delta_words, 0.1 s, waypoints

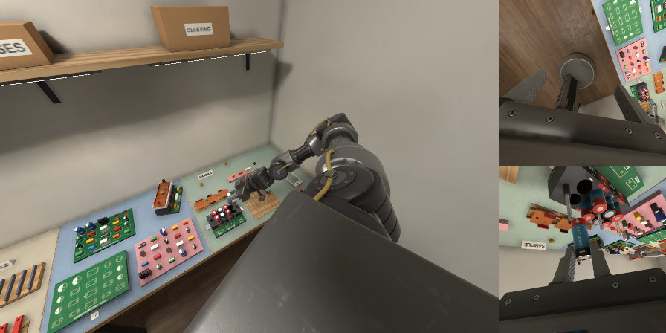R -90 657 483, -70 71 10, -13 0 -99, 25. L -470 248 -84, 0 100 0, 14 0 99, 110. Base. Head -52 44. Camera 806, 0 69 72, 100 0 0

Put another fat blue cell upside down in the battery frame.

R right 1 down 5 tipaway 0 close 25 L down 1 cw 1
